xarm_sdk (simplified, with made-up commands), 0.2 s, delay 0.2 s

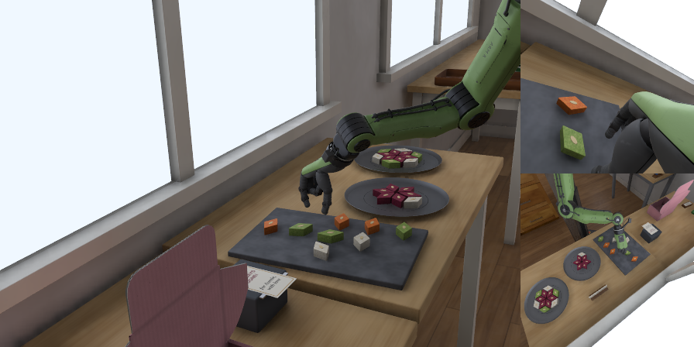R 415 -446 78, 3 3 -100, 38 -92 -1, 27, tips 15 18 125, 15 76 125, 6 43 74, -10 40 66. Base. Camera 880 728 622, -25 -90 -34, -96 29 -5
arm.set_servo_cartesian([415.5, -446.2, 77.6, -179.1, -2.4, 22.6])
arm.set_gripper_position(236)
arm.move_thumb(14.7, 17.9, 124.6)
arm.move_index(15.3, 75.9, 125.1)
arm.move_middle(6.3, 43.2, 73.9)
arm.move_ring(-9.8, 40.0, 65.7)
base.move(0.0, 0.0, 0.0)

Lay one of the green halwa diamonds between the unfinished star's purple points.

arm.set_servo_cartesian([456.7, -437.7, 71.6, -180.8, -5.9, 30.4])
arm.move_thumb(14.8, 17.2, 124.6)
arm.move_middle(6.3, 43.2, 73.7)
arm.move_ring(-9.8, 40.0, 65.8)
